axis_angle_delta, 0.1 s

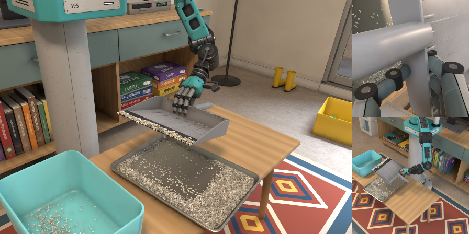R 415 171 149, 21 -79 -57, 1 -58 81, 0, tips 0 -7 120, 19 5 123, 0 6 123, -19 7 123. Camera 961 -445 578, -59 64 -48, 72 70 4

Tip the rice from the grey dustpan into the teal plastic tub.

position: 0.7 -4.0 0.1; rotation: 0.00 0.00 -1.00 2.0; gripper: 0.0; thumb: 0.0 2.0 -1.2; index: 0.0 -1.3 -0.6; middle: 0.0 -1.2 -0.6; ring: 0.0 -1.3 -0.6
